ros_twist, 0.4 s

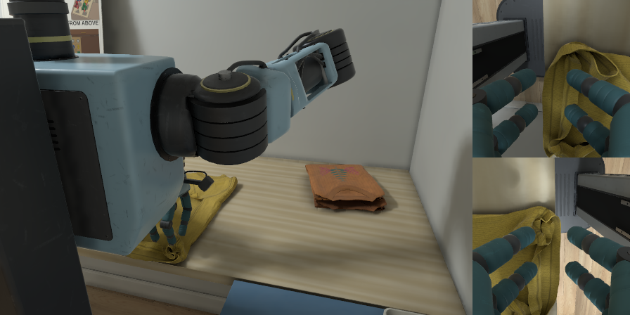R 198 -62 65, -19 1 -98, -98 3 19, 27, tips 19 -21 131, 19 22 131, -19 21 131, -19 -21 131. L 202 65 65, -19 0 -98, 98 -3 -19, 25, tips 19 21 131, 19 -21 131, -19 -21 131, -19 21 131. Base. Camera -325 -361 465, 89 26 -38, 27 -96 -2

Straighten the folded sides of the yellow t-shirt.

right_twist: {linear: {x: 0.076, y: -0.002, z: 0.023}, angular: {x: 0.00, y: -0.08, z: 0.00}}
right_gripper: {position: 0.027}
right_thumb: {thumb_x: 0.000, thumb_y: 0.000, thumb_z: 0.000}
right_index: {index_x: 0.000, index_y: 0.000, index_z: 0.000}
right_middle: {middle_x: 0.000, middle_y: 0.000, middle_z: 0.000}
right_ring: {ring_x: 0.000, ring_y: 0.000, ring_z: 0.000}
left_twist: {linear: {x: 0.075, y: -0.002, z: 0.025}, angular: {x: -0.01, y: -0.09, z: 0.00}}
left_gripper: {position: 0.026}
left_thumb: {thumb_x: 0.000, thumb_y: 0.000, thumb_z: 0.000}
left_index: {index_x: 0.000, index_y: 0.000, index_z: 0.000}
left_middle: {middle_x: 0.000, middle_y: 0.000, middle_z: 0.000}
left_ring: {ring_x: 0.000, ring_y: 0.000, ring_z: 0.000}
cmd_vel: {linear: {x: 0.000, y: 0.000}, angular: {z: 0.000}}
